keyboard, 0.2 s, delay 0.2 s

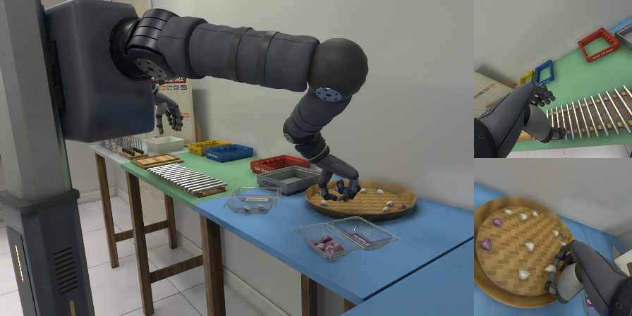R 244 325 884, 0 100 0, 100 0 -1, 3, tips 18 33 106, 19 59 107, 7 43 68, -10 41 61, -21 40 55. L -245 167 1283, 0 100 0, -65 0 -76, 60, tips 15 -10 124, 21 -84 125, 4 -84 125, -12 -85 122, -27 -87 109. Camera 352, -1 22 98, 100 5 0

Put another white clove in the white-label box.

R> a28 r8 w35 q4 x2 thumb -1 0 0
